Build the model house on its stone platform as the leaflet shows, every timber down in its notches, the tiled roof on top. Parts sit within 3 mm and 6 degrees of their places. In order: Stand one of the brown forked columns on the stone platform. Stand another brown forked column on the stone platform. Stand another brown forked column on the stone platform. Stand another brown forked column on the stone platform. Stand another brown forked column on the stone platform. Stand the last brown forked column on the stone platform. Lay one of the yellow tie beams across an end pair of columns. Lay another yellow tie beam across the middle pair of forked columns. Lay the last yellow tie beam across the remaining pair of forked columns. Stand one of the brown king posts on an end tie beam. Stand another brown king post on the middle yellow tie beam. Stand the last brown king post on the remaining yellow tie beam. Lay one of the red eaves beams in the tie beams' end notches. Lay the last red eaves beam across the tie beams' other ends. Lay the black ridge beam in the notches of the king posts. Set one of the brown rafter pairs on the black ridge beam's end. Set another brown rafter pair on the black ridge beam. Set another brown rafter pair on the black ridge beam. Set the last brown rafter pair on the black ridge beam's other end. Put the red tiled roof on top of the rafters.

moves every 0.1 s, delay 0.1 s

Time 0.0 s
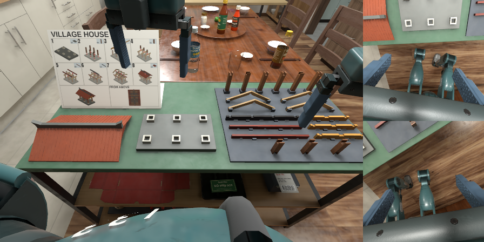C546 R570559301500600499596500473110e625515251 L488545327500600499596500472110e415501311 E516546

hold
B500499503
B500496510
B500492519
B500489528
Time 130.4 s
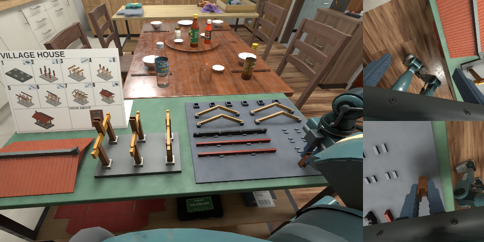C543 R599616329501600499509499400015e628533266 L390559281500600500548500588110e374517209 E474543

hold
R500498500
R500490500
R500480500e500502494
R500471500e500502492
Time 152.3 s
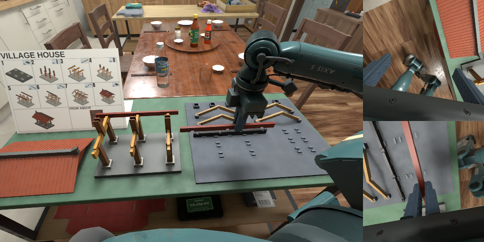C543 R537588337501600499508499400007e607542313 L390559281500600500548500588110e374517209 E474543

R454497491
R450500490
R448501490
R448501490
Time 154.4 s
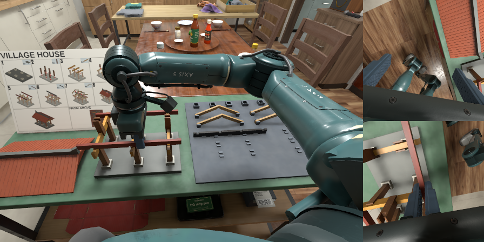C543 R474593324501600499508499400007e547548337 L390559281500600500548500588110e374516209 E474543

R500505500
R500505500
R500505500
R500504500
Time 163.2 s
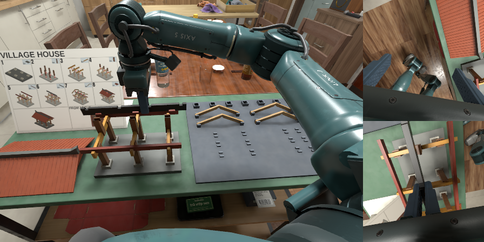C543 R474579342501600499508499400007e547537338 L390559281500600500548500588110e374516209 E474543

hold
hold
hold
R500503500
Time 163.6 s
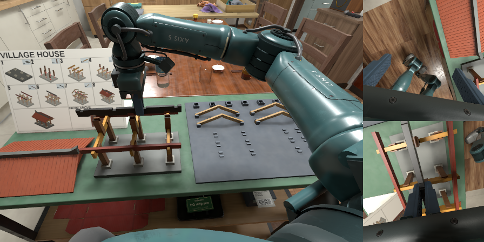C543 R473580342501600500508500400007e546537338 L390559281500600500548500588110e374516209 E474543

R500507500499501500500
R500508501
R500506501
R500505500
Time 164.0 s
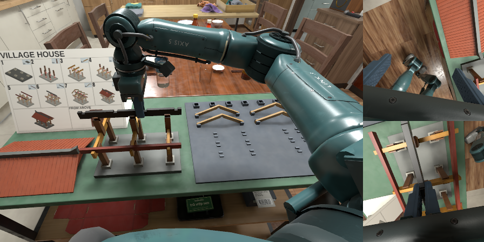C543 R473583342501600499508499400007e546538338 L390559281500600500548500588110e374516209 E474543

R500505500
R500507500
R500510500
R500509500
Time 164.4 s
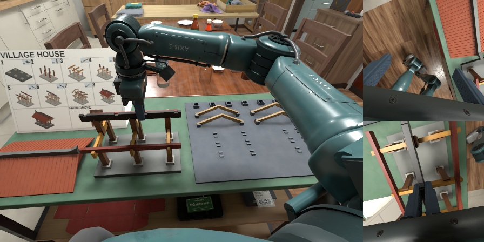C543 R473586342501600499508499400007e547540338 L390559281500600500548500588110e374516209 E474543

R500506500
R500503500
hold
hold
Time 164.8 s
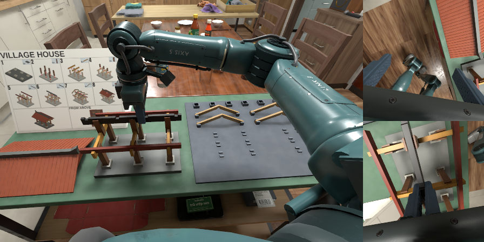C543 R473588342501600499508499400007e547541338 L390559281500600500548500588110e374516209 E474543

R500500500500500500514
hold
hold
hold
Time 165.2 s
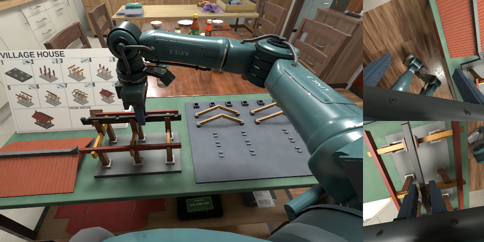C543 R473588342501600499508499400021e547541338 L390559281500600500548500588110e374516209 E474543

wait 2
R500491500
R500482500500500500505
R502477501
R506477502
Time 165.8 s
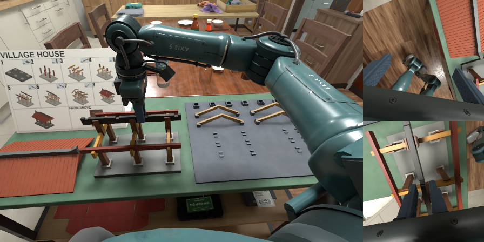C543 R473582342501600499508499400026e547538338 L390559281500600500548500588110e374516209 E474543

R514484506
R523493510
R533500515
R540503519
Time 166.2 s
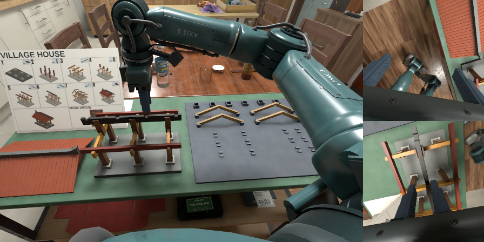C543 R480577346500600499508499400026e556536337 L390559281500600500548500588110e374516209 E474543

R543506520
R544509520
R544512521
R543516520
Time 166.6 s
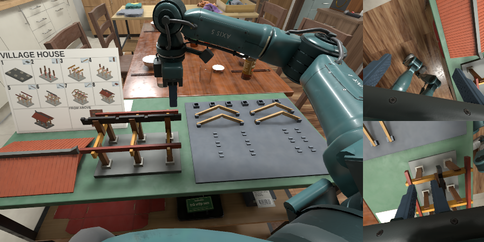C543 R500580355500600499508499400026e573539335 L390559281500600500548500588110e374516209 E474543

R541520519
R540523519
R540525519501500500500
R539526518e525503487
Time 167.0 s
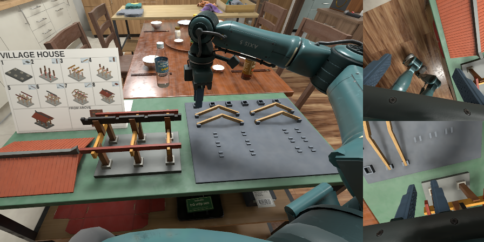C543 R518589364501600499508499400026e586543329 L390559281500600500548500588110e374516209 E474543

R538526518
R538525518
R537525517
R534523516
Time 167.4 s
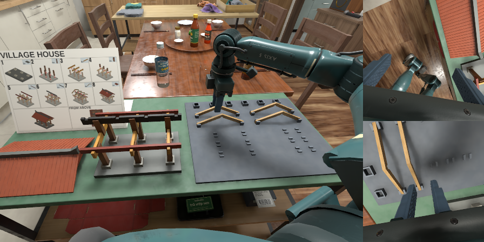C543 R536601372501600499508499400026e594545324 L390559281500600500548500588110e374516209 E474543

R526518513
R518512509
R509506504
hold
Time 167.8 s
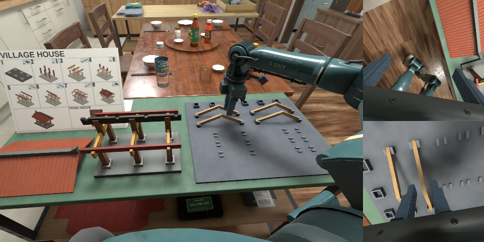C543 R546608377501600499508499400026e597546322 L390559281500600500548500588110e374516209 E474543

R500500500
hold
R500501500
R499507500
R499515500
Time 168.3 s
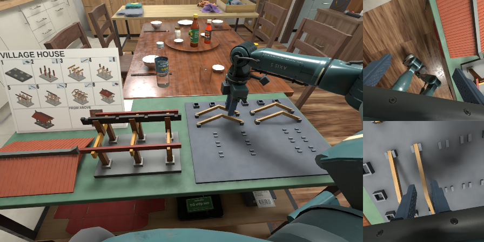C543 R546609377501600499508499400026e597547322 L390559281500600500548500588110e374516209 E474543

R500520500
R500520500
R500516500
R500511500
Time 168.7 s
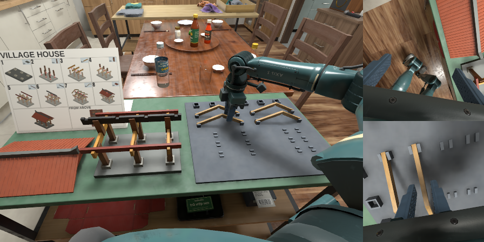C543 R546617376501600499508499400026e596549322 L390559281500600500548500588110e374516209 E474543

hold
R500501500
R500500500500499500474
hold
